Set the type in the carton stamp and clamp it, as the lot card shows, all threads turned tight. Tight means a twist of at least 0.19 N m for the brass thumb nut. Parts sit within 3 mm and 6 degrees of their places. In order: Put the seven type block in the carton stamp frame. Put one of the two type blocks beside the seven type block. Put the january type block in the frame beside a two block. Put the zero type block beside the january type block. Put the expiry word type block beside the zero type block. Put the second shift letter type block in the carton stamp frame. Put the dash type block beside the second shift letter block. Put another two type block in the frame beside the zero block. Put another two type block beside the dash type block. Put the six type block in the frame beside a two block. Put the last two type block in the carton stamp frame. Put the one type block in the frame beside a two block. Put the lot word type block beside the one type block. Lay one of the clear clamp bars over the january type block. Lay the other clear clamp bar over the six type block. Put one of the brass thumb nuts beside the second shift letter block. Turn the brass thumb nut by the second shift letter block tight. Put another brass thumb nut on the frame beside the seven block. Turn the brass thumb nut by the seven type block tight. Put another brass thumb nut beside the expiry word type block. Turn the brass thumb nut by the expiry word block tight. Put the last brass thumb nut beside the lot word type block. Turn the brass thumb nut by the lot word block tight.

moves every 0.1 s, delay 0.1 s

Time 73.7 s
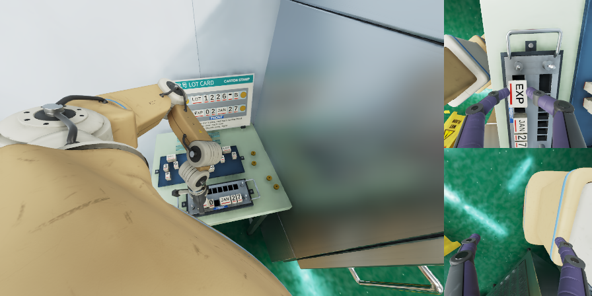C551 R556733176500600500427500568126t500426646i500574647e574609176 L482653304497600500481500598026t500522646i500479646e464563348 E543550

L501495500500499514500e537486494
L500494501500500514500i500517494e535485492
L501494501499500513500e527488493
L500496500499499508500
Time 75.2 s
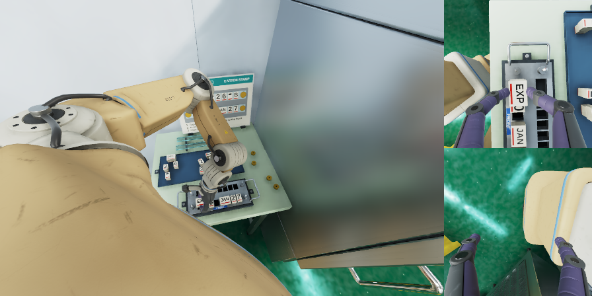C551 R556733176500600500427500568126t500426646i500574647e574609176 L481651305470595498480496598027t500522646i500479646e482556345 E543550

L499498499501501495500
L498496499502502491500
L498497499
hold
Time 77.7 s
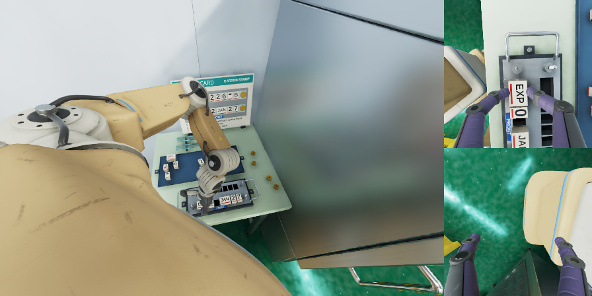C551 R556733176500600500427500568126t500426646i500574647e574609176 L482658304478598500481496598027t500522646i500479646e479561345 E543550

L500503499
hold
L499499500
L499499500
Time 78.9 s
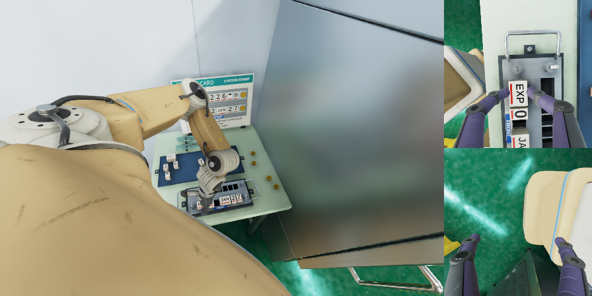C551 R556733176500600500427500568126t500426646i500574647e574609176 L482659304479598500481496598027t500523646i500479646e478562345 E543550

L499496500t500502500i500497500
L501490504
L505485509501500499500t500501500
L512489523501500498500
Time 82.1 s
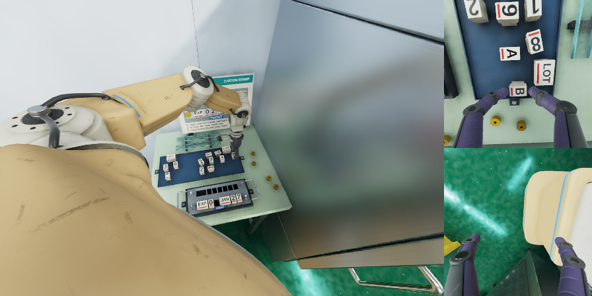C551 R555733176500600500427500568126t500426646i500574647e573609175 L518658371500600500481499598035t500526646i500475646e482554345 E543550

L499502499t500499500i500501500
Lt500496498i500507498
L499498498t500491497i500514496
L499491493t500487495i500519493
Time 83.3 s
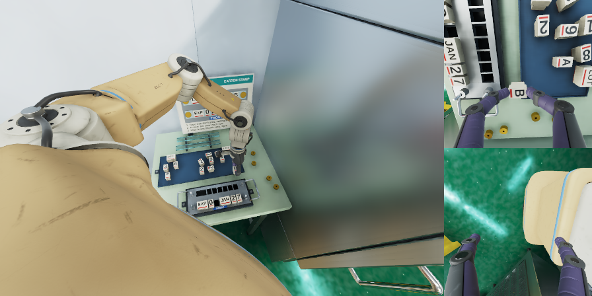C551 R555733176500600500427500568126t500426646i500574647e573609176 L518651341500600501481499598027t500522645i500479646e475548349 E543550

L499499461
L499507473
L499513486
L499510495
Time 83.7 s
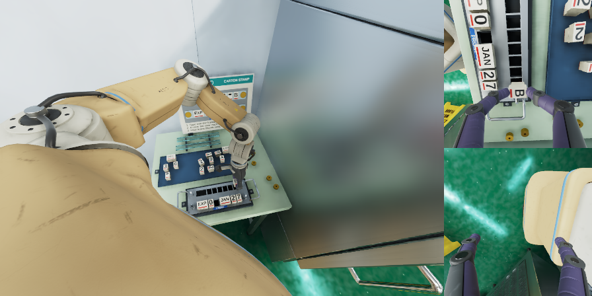C551 R555733176500600500427500568126t500426646i500574647e573609176 L518653326500600501481499598027t500522645i500479646e479552347 E543550

hold
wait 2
L500499499
hold
hold
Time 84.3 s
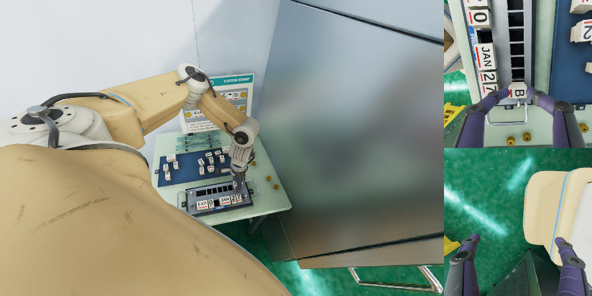C551 R555733176500600500427500568126t500426646i500574647e573609176 L518654326500600500481500598027t500522645i500479646e480553347 E543550

hold
L499499500
L499499501
L499501501
L499503500
L499504499
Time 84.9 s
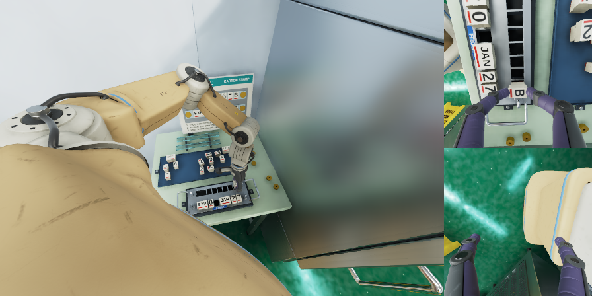C551 R555733176500600500427500568126t500426646i500574647e573609176 L518655326500600500481500598027t500522645i500479646e480553347 E543550

L499504499
L499504500
L499504500
L499505499
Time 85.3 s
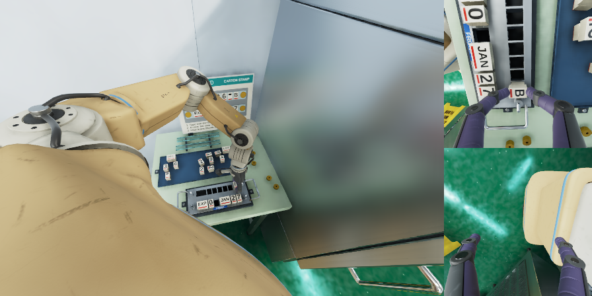C551 R555733176500600500427500568126t500426646i500574647e573609176 L518657326500600500481500598027t500522645i500479646e480555346 E543550

L499505499
L499503499
hold
hold
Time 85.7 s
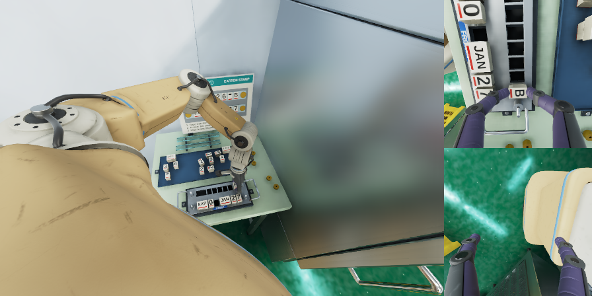C551 R555733176500600500427500568126t500426646i500574647e573609176 L518659326500600500481500598027t500522645i500479646e480556346 E543550

Lt500494498i500510497
L499499499t500499500i500501500
L499498499t500502500i500498500
L499497500t500502500i500497500
L496490500
L489484501
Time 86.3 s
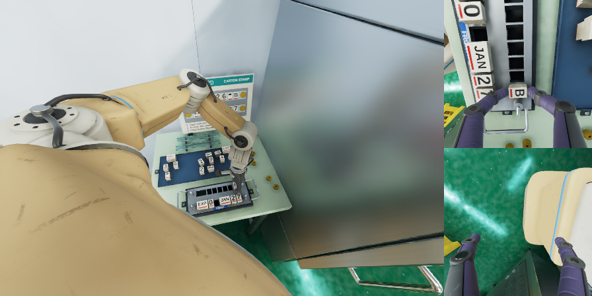C551 R555733176500600500427500568126t500426646i500574647e573609176 L518658326500600500481500598032t500524646i500476646e480556346 E543550

L475488503
L461495505500499500500t500501500i500499500e469493511
L452499507e461493511
L450499508t500501500e455495509
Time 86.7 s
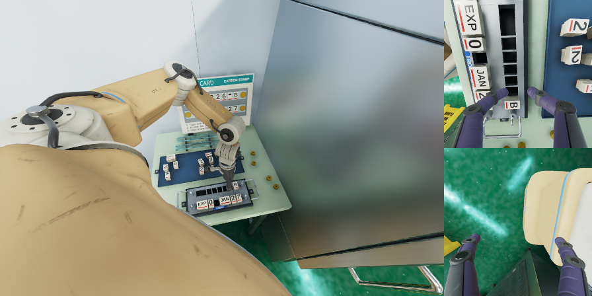C551 R555733176500600500427500568126t500426646i500574647e573609176 L502655329500600501480499598034t500525646i500475646e466552351 E543550

L450499508499499500500
L451499507
L450499506500499501500
L450499506e445499492
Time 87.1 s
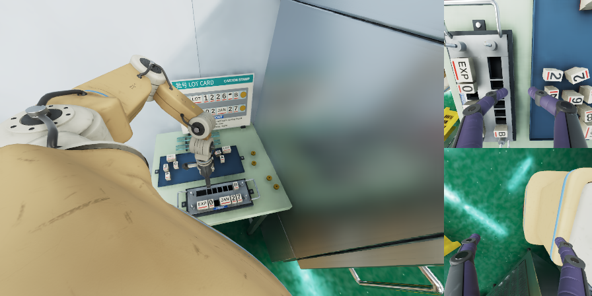C551 R556733176500600500427500568126t500426646i500574647e574609175 L481654332500600500478500598034t500526646i500475646e443550352 E543550

L450499507
L449499508500499500500
L451499507
L450499507
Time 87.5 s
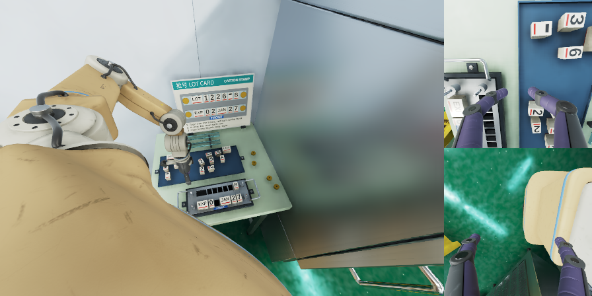C551 R556733176500600500427500568126t500426646i500574647e574609176 L459654336500600500478500597034t500526646i500475646e419548344 E543550

L452499506501499500500
L455499505
L465500504
L476501503
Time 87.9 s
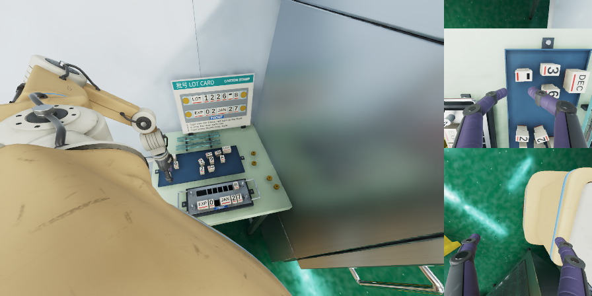C551 R556733176500600500427500568126t500426646i500574647e575609176 L441655338500600500477500597034t500526646i500475646e406544335 E543550

L488500501
L497499500
hold
L501499499
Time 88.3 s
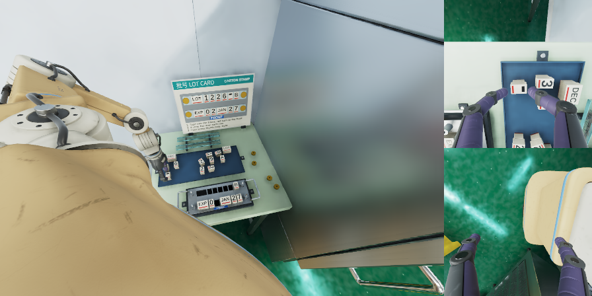C551 R556733176500600500427500568126t500426646i500574647e575609176 L437655339500600500477500597034t500526646i500475646e401543331 E543550

L500499499
L500499499
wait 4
L501498499
hold
hold
L501499499
hold
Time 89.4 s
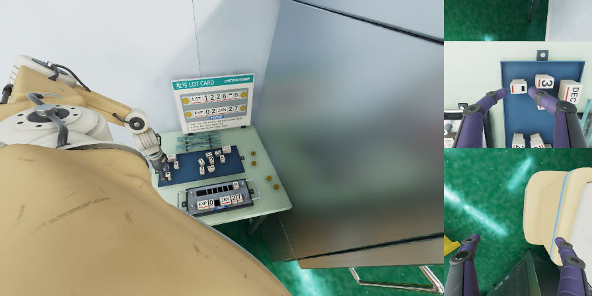C551 R556733176500600500427500568126t500426646i500574647e574609176 L437655339500600501477500597034t500526646i500475646e402543332 E543550

hold
L498500499500499500500
L497502498
L497506498
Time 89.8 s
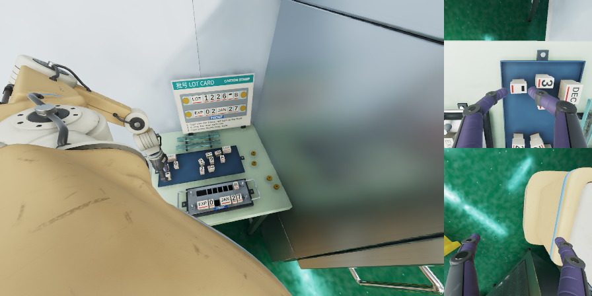C551 R556733176500600500427500568126t500426646i500574647e574609176 L437656339500600500476500597034t500526646i500475646e402543332 E543550

L499508499t500496500i500504500
L500505499
L500501500
Li500504499
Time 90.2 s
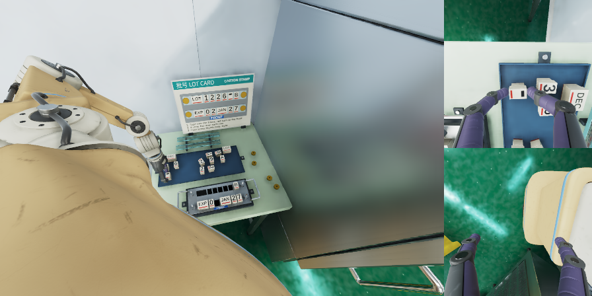C551 R556733176500600500427500568126t500426646i500574647e574609176 L436659339500600500476500597030t500523646i500477646e403544333 E543550

L501498499t500493498i500512497
L507492498t500488496i500519494
L515486496i500518494
L531488493t500486495i500518493
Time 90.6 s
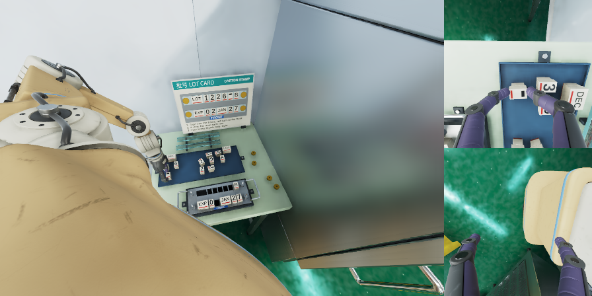C551 R556733176500600500427500568126t500426646i500574647e575609176 L437658339500600500476500597027t500522646i500479646e403544333 E543550

L545493490500501500500i500518494
L551495489e538515525
L553495489499501501500e544517525
L554496488499501500500e551514524
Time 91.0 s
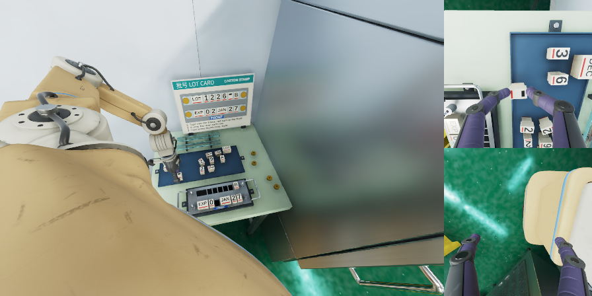C551 R556733176500600500427500568126t500426646i500574647e574609176 L454655336500600501477499597026t500522646i500479646e414548341 E543550

L553495489500501500500
L553495489
L553495488500501500500
L553495488
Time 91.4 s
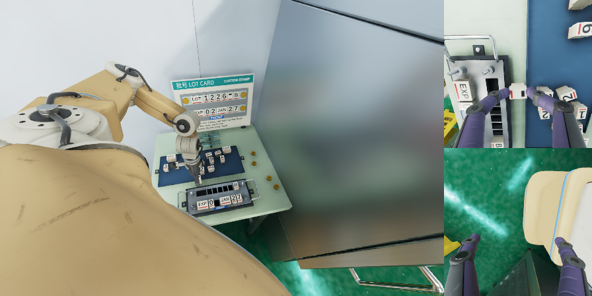C551 R556733176500600500427500568126t500426646i500574647e574609176 L477653332500600500478500598026t500522645i500479646e437553350 E543550

L553495488500501500500e560501502
L551496489e558497498
L547496490501501500500e549500494
L534500492e534503493
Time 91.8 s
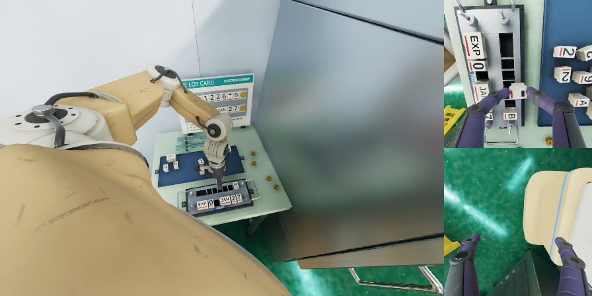C551 R555733176500600500427500568126t500426646i500574647e574609176 L501652327500600500479500598026t500522645i500479646e462554351 E543550

L521504495
L509503498
L502501499
hold
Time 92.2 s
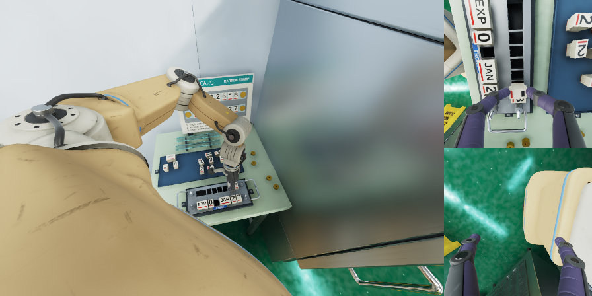C551 R555733176500600500427500568126t500426646i500574647e573609176 L511653325499600500480500598026t500522645i500479646e473556348 E543550

hold
hold
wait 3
L498499500
hold
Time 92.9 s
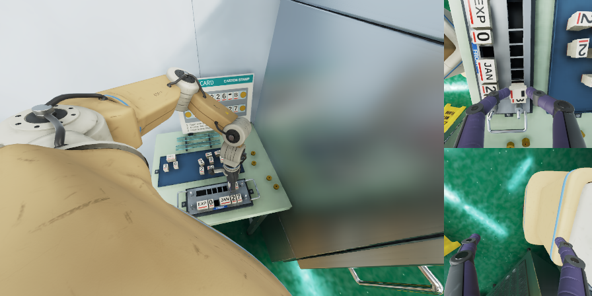C551 R555733176500600500427500568126t500426646i500574647e574609176 L511653325500600500480500598026t500522645i500479646e472556348 E543550

hold
hold
L499499499501501500500
L499499498503501499500
L500501498
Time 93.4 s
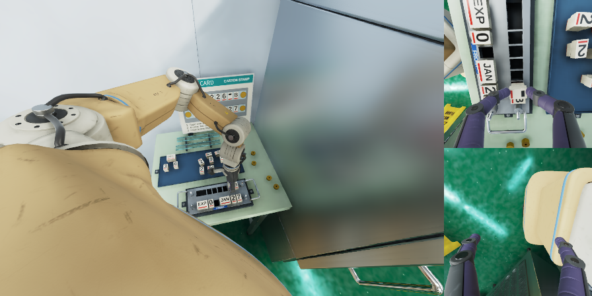C551 R555733176500600500427500568126t500426646i500574647e574609176 L511654325500600502481498598026t500522645i500479646e472556348 E543550

L499503498501500500500
L499504499
L499505499
L499505499
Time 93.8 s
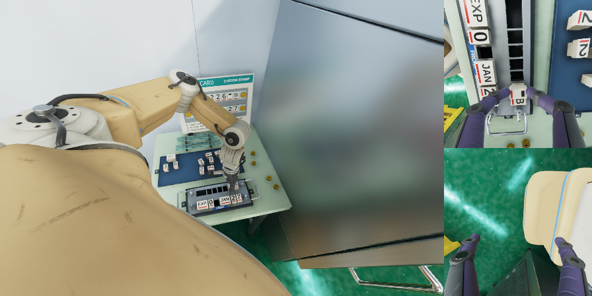C551 R555733176500600500427500568126t500426646i500574647e574609176 L511655325500600503481497598026t500522645i500479646e473557348 E543550

L499504499
L499504499
L499504499
L500503500
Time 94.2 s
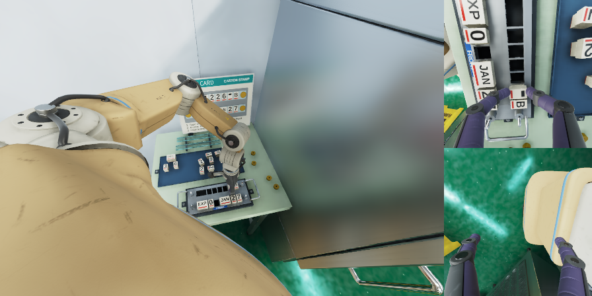C551 R555733176500600500427500568126t500426646i500574647e574609176 L511658325500600503481497598026t500522645i500479646e473559347 E543550

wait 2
L499500499
hold
Lt500493498i500510497
L499499499t500499500i500501500
Lt500502500i500498500
L499498500t500503500i500497500
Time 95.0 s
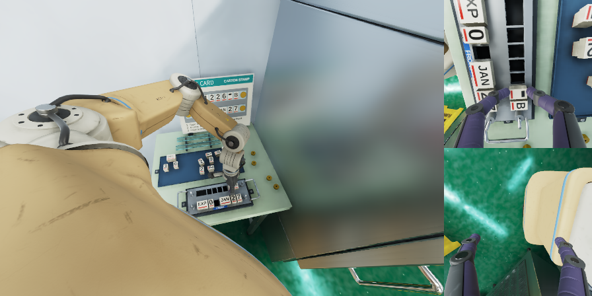C551 R556733176500600500427500568126t500426646i500574647e574609176 L511658325500600503481497598028t500523646i500478646e473559347 E543550

L497494501
L494486502t500501500
L483485506i500499500
L468492514i500499500
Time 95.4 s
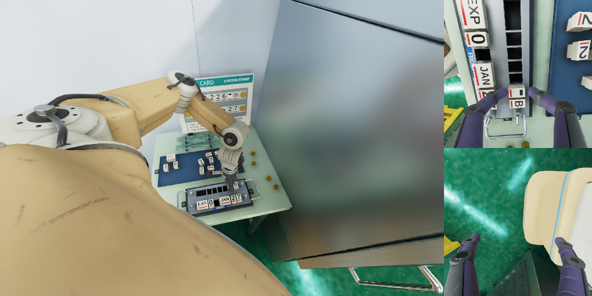C551 R555733176500600500427500568126t500426646i500574647e573609176 L507654326500600503481497598033t500525646i500476646e469557349 E543550

L458498519499499500500t500501500
L453500520
L452500521499499500500i500499500
L452499521
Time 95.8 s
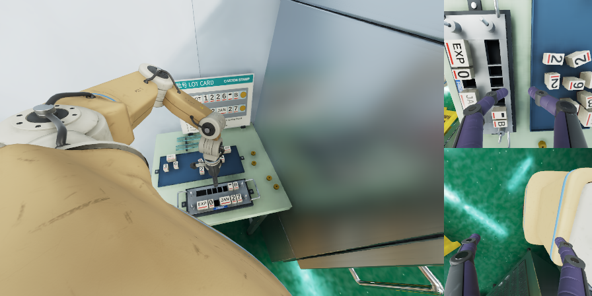C551 R556733176500600500427500568126t500426646i500574647e574609175 L491654334500600502480498598034t500526646i500475646e453555351 E543550

L453499520500499500500e453488494
L452499521500499501500
L453499521499499500500
L454499521499499500500
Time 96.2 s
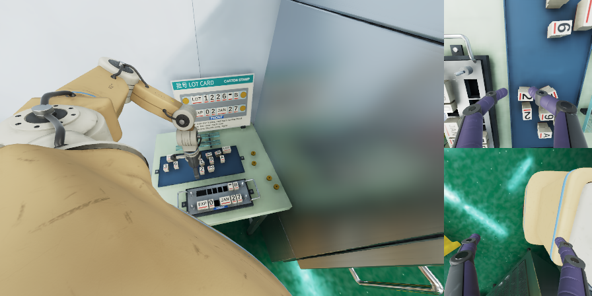C551 R556733176500600500427500568126t500426646i500574647e574609176 L470654343500600502479499598035t500526646i500474646e431550349 E543550

L452499521
L454499520500499500500
L460500517500498500500
L471501512
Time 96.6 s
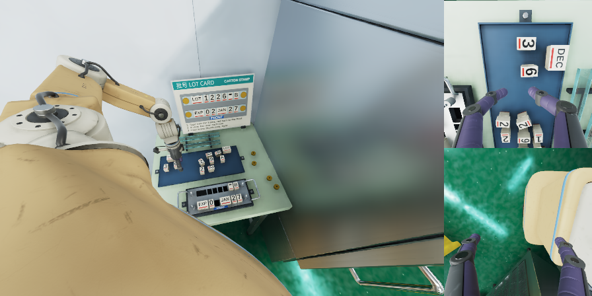C551 R556733176500600500427500568126t500426646i500574647e574609176 L450655353501600500477500597035t500526646i500474646e414546341 E543550

L484501507
L494500502
hold
L500499498
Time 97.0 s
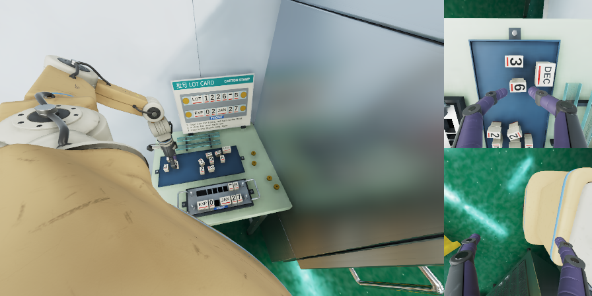C551 R556733176500600500427500568126t500426646i500574647e574609176 L444656356500600500476500597035t500526646i500474646e410546339 E543550

hold
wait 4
L501498498
hold
hold
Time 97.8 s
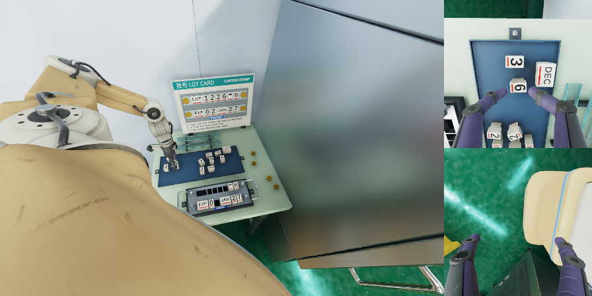C551 R556733176500600500427500568126t500426646i500574647e574609176 L444656355500600500476500597035t500526646i500474646e410546339 E543550

hold
L499500499
L498502499
L498505499
L499507499t500496500i500504500
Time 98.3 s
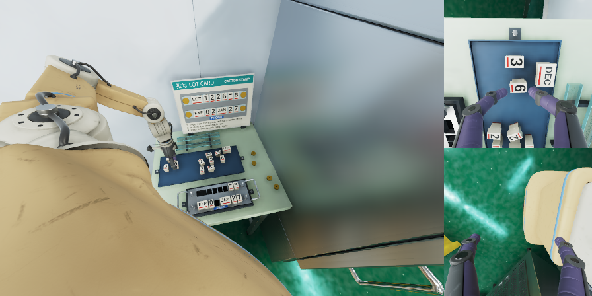C551 R556733176500600500427500568126t500426646i500574647e574609176 L444657356500600500476500597035t500526646i500474646e411546339 E543550

L500505499
L500502499t500496500i500504500
Li500504499
L501497498t500493498i500512497
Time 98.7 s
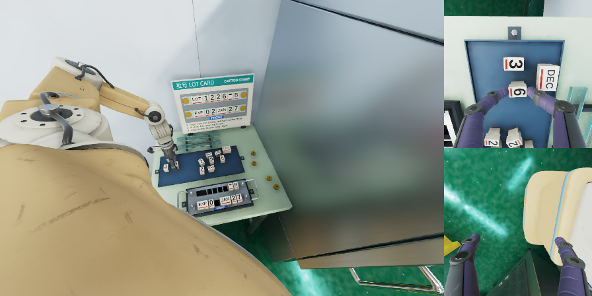C551 R556733176500600500427500568126t500426646i500574647e574609176 L444659356500600500476500597030t500523646i500477647e412547340 E543550

L505488496t500488496i500519494
L511479493t500487495i500518493
L525482486t500486495i500518493
L539489480500501501500i500518494
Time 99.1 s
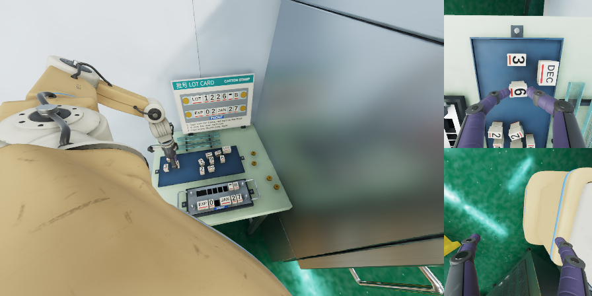C551 R556733176500600500427500568126t500426646i500574647e574609176 L446655354500600501476499597026t500522646i500479646e410546339 E543550

L545493476e532505519
L546494476499501500500e536504519
L547493475
L545494475500501500500
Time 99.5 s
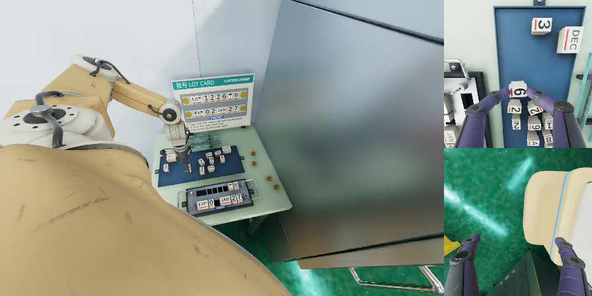C551 R556733176500600500427500568126t500426646i500574647e574609176 L465651345500600500477500597026t500522646i500479646e423547346 E543550

L546494475i500513495
L547494475500501500500t500511504i500486505
L546494475
L528496484499501500500t500510504
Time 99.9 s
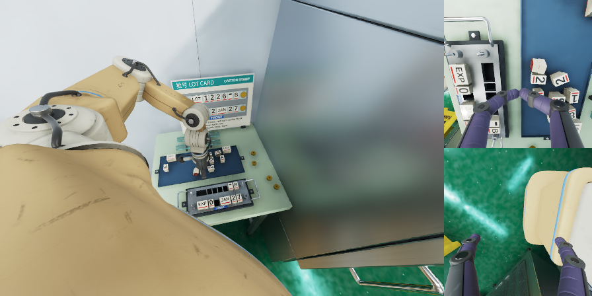C551 R556733176500600500427500568126t500426646i500574647e574609176 L484649335500600501479499598001t500511642i500494642e443551352 E543550

L509497494
hold
hold
hold
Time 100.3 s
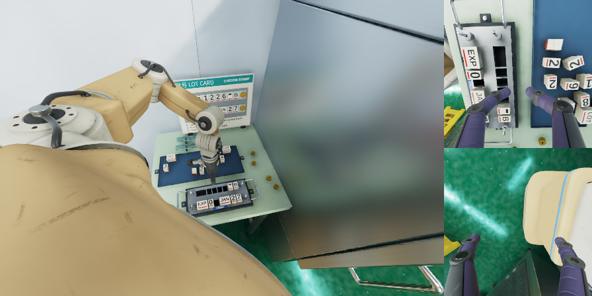C551 R556733176500600500427500568126t500426646i500574647e574609176 L491648331500600500479500598025t500521646i500480646e451552352 E543550

L493501512500495500500t500502500i500497500
L485504526500489500500t500505500i500495500
L479506535500485500500i500495500
L477507540501484500500
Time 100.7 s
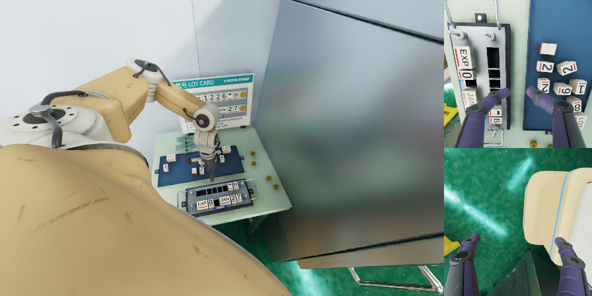C551 R556733176500600500427500568126t500426646i500574647e574609176 L487650339500600499469500595031t500524646i500477647e443551352 E543550

L476508542501483500500
L478507538501484500500
L482506530501488500500
L488505520501492500500
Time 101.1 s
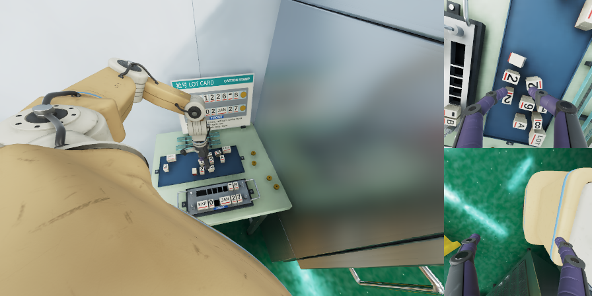C551 R556733176500600500427500568126t500426646i500574647e574609175 L479653355500600500449500586035t500526646i500474647e437551350 E543550

L494502510
L498500502
hold
L501499498500499500500
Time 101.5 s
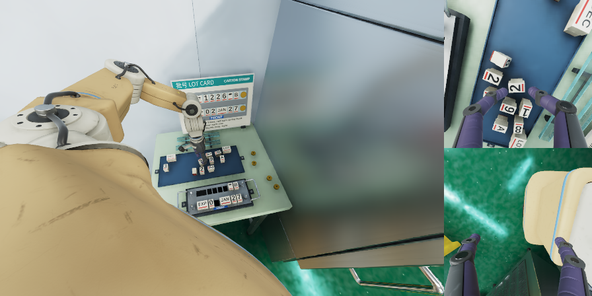C551 R556733176500600500427500568126t500426646i500574647e574609175 L475655360500600500443500582036t500526646i500474647e435551350 E543550

hold
L500498499
hold
hold
L500502498
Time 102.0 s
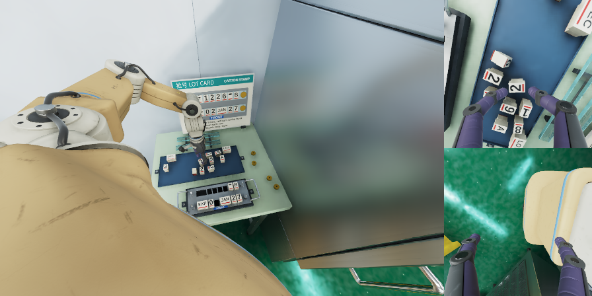C551 R556733176500600500427500568126t500426646i500574647e574609175 L476655360500600500442500582036t500526646i500474647e435551350 E543550

L499505497500501500500
L499507497
L499508498t500495500i500505500
L500505499t500496499i500505499
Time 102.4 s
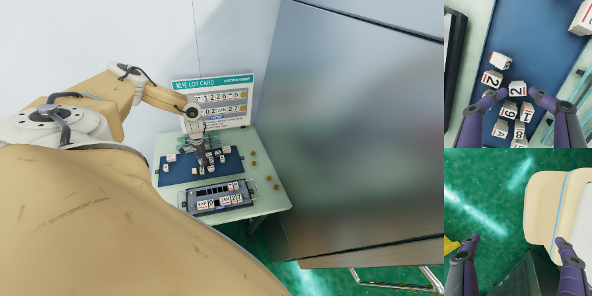C551 R556733176500600500427500568126t500426646i500574647e574609175 L475658360499600500443500582035t500526646i500474647e436553350 E543550

L500502499t500496500i500504500
Lt500496499i500506499
L500497498500501500500t500491497i500513496
L501486496500510500500t500487495i500519493e497490501
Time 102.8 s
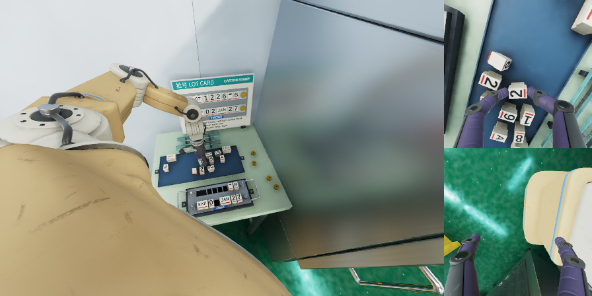C551 R556733176500600500427500568126t500426646i500574647e574609175 L475660360500600500443500582029t500523646i500478647e436554350 E543550

L502475494501521499500e496484502
L505472487500535500500t500487496i500519493
L507476480500546501500
L510482475500551500500
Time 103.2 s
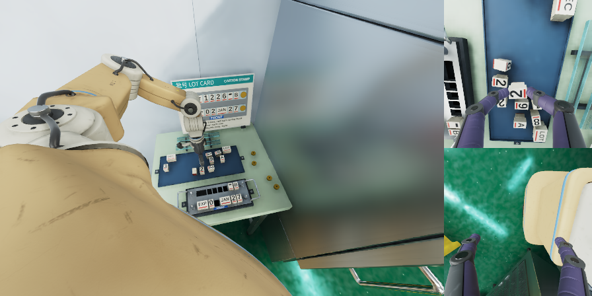C551 R556733176500600500427500568126t500426646i500574647e574609175 L477651356500600500480500598027t500521645i500478646e435548350 E543550

L511490472500552500500
L512495470500553500500
L512498470500552501500e519500504
L512499469499553501500e522500504
